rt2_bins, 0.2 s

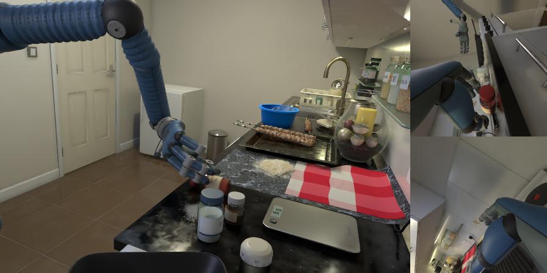R 791 -130 215, 10 99 7, 100 -10 2, 154, tips 26 -17 196, 37 167 199, 7 168 200, -22 168 194. L 700 502 47, 93 1 -36, -10 97 -23, 69, tips 26 -27 198, 42 -122 200, 11 -122 199, -18 -64 106. Camera 994 -264 401, -37 89 -28, 91 40 8

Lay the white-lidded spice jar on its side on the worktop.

0 128 128 128 128 128 128 0 128 128 128 128 128 128 128 128 128 128 128 128 127 126 143 111 140 145 141 128 128 128 128 128 128 128 128 128 128 128 128
